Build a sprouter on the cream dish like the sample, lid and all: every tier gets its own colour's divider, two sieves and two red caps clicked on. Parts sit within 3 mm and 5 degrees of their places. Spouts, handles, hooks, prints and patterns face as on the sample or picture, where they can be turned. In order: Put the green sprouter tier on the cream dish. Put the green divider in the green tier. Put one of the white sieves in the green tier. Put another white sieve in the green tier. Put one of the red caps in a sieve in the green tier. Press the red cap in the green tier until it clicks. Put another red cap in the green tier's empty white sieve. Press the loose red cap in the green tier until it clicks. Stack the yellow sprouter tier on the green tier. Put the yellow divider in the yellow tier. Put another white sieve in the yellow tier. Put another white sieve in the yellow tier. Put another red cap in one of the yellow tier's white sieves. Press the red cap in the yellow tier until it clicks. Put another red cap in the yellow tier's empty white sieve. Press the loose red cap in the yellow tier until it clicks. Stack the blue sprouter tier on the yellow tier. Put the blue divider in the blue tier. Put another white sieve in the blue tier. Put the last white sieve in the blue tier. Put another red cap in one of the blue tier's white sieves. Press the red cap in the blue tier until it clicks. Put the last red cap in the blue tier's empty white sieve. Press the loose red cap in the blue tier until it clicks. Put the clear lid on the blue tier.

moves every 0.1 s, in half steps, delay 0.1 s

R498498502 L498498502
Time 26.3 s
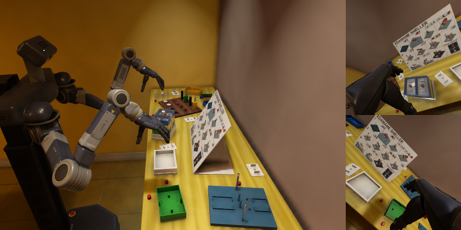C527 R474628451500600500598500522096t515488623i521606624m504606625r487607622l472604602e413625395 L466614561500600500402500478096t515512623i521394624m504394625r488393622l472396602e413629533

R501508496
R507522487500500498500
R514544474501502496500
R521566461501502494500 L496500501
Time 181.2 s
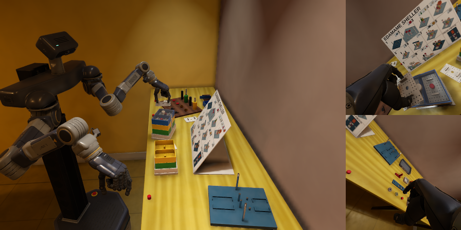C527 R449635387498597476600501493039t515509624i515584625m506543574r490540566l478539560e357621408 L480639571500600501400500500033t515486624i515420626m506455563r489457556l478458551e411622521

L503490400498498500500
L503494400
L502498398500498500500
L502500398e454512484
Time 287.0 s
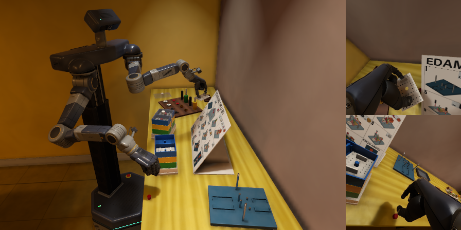C527 R471672441512599497595488471008t515530623i516563624m506544572r490540564l479539558e367637475 L538635589516597481425500434033t515486625i515421625m506455563r490458556l478458551e438601552

R482570461499510496500m500500502r500500502l500500502 L418482435500520500500e406500500
R489556475498506498500m500500501r500500501 L421486430500520502500e407502506
R494540490 L426490427500520502500e412502512
R500522502 L429494423500520502500e417506517
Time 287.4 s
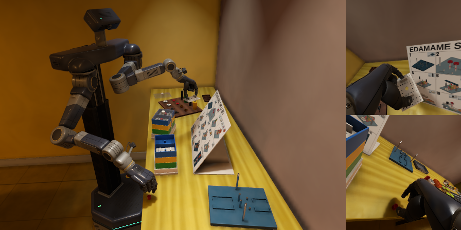C527 R468685434513599496593486466015t515525624i515568625m506543574r490540566l479539560e367642479 L520632573513597479416500446033t515486625i515421625m506455563r490458556l478458551e417601553

L433496420498520500500e422510522
L436498417498520500500t499488498i501513498r499499500e433510524
L441504414500520502500e444508523
L446508410500520502500e455508521
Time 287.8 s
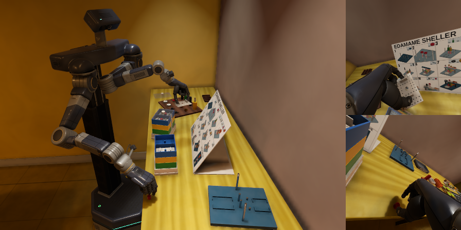C527 R468686435513599495593486466016t515525624i515568625m506543574r490540566l479539560e367642479 L506632554510597477408500460033t514486624i515421625m506455563r490457556l478458551e401604558

R500498502 L450510407500518502500e468510518
L455514406500518500500t502488499i501512499e476512515
L457516405498520500500e481510512
L457518405498520502500e488508508
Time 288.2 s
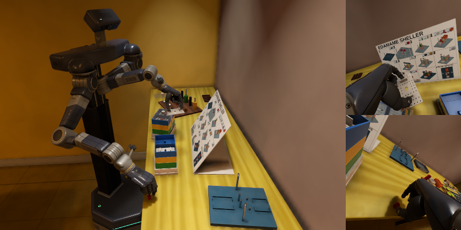C527 R468686434513599495593486466016t515525624i515568625m506543574r490540566l479539560e367642479 L496635532507597476404500473033t514486624i515421625m506455563r489457556l478458551e395606562

L457520407500518502500e497508503
L458526409500518500500e502512502
L460536411498518500500e504514501
L467548425498516500500e508518500
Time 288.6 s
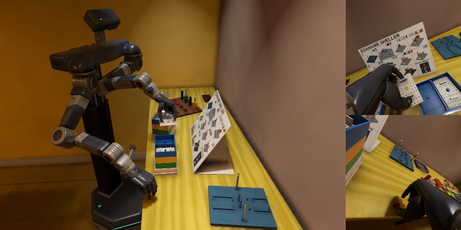C527 R468686434513599495593486466016t515525624i515568625m506543574r490540566l479539560e367642479 L487642511503597476401499487033t515486624i515421625m506455563r489457556l478458551e395609562

L478556448498510500500
L487552475498506502500
L493536492
L498520502
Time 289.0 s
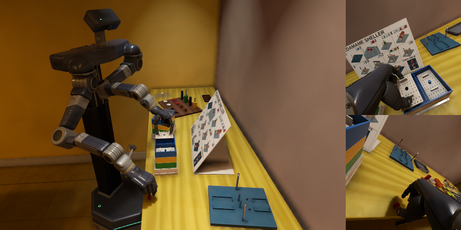C527 R468686434513599495593486466016t515525624i515568625m506543574r490540566l479539560e367642479 L484652503501597475400499492033t515486624i515421625m506455563r489457556l478458551e396614563

hold
hold
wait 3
L501496504
hold
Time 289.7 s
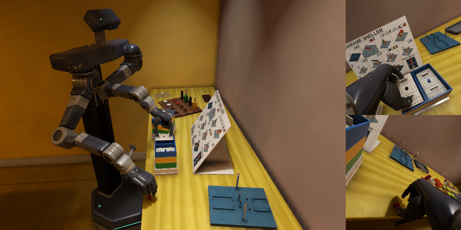C527 R468686434513599495593486466016t515525624i515568625m506543574r490540566l479539560e367642479 L484654503501597475400499492033t515486624i515421625m506455563r489457556l478458551e396614564

hold
hold
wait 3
L500506502500500498500
L500514502501498496500
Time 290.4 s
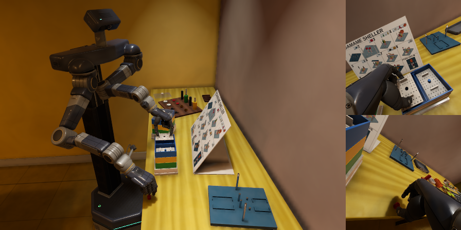C527 R468686434513599495593486466016t515525624i515568625m506543574r490540566l479539560e367642479 L484654503501597475400499492033t515486624i515421625m506455563r489457556l478458551e396615564

L500520502
L499524504500500500500
L499526504
L499526504e504506501
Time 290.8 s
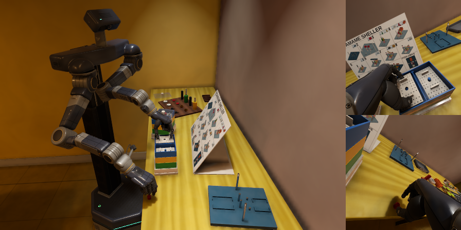C527 R468686434513599495593486466016t515525624i515568625m506543574r490540566l479539560e367642479 L484659503502597475400500492033t515486624i515421625m506455563r489457556l478458551e396618565

L499520504
L500514502
hold
hold
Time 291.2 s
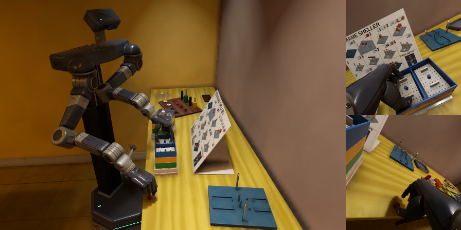C527 R468686434513599495593486466016t515525624i515568625m506543574r490540566l479539560e367642479 L484663503502597475400500492033t515486624i515421625m506455563r489457556l478458551e397619565

hold
L499500504t500494500i500506500
L499502504t500499500i500501500
Lt500501500i500498500
Lt500503500i500497500
Lt500504500i500497500
Lt500503500
Lt500503500
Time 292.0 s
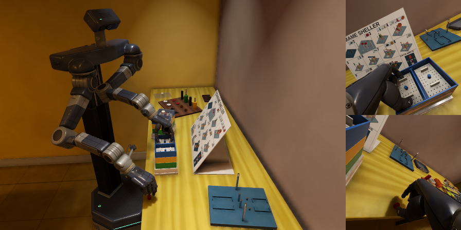C527 R468686434513599495593486466016t515525624i515568625m506543574r490540566l479539560e367642479 L484663503502597475400500492038t515490625i515418626m506455563r489457556l478458551e397619565

Li500498500
R499500504
R497508503
R497518503 Lt500503500i500497500
R498520502
R500516502t500505500i500497500 Lt500503499
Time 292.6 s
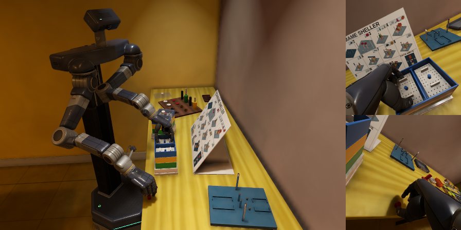C527 R468689435513599495593486466016t515525624i515568625m506543574r490540566l479539560e368643480 L484663503502597475400500492038t515490625i515418626m506455563r489457556l478458551e397619565

R499510504i500496500 Li500497499
R499506504t500505500i500496500 Li500496499
Rt500504500i500496500 Lt499504500
Rt500504500i501496500
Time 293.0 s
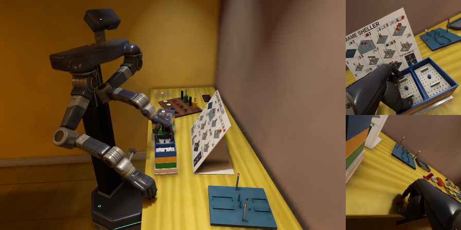C527 R468692435513599495593486466009t515530624i515564625m506543574r490540566l479539560e368644481 L484663503502597475400500492037t515490624i515419625m506455563r489457556l478458551e397619565

Rt500504500i501495500 Lt499505500i500494500
Rt500504500i501495500
Rt500503499i500497499 Lt499505500
Rt501507497i501493497m500500498r500500498l500500498 Li500494500
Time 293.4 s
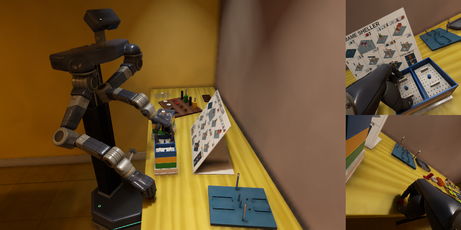C527 R468691435513599495593486466005t515533625i516561626m506543574r490540566l479539560e368644481 L484663503502597475400500492038t515490624i515418625m506455563r489457556l478458551e397619565

Rt501512496i501489496m500500497r500500497
Rt501513496l501500497 Lt499505499i501493500
Rm500500497r500500497
Ri502489496m500500497r500500497l501501497
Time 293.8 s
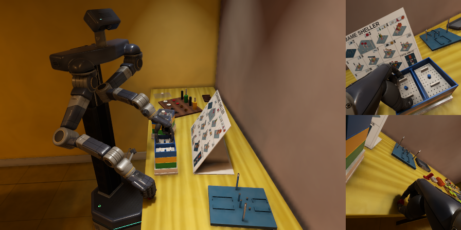C527 R468691435513599495593486466003t515534624i516561625m506544572r490540563l479539557e368644481 L484663503502597475400500492038t515490624i516417626m506455563r489457556l478458551e397619565

Rm500500497 Lt499507500
Rm500500497r500500497l500500498 Lt499508500i499493500
Rm500500497r500501497l500500498
R499492504 L500494502i499493499
